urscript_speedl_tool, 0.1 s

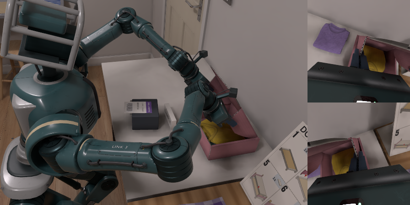R 297 665 755, 70 70 13, 14 5 -99, 3. L 248 664 954, 69 70 18, 32 -6 -95, 3. Base. Camera 830, 2 61 79, 100 -3 0

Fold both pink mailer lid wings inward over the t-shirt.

speedl(in_tool([-0.024, -0.001, 0.005, 0.02, 0.16, -0.05]), a=5) # right
rq_move(245) # right
speedl(in_tool([-0.024, -0.002, 0.002, -0.04, 0.12, -0.02]), a=5) # left
rq_move(245) # left
set_base([0.000, 0.000, 0.00])
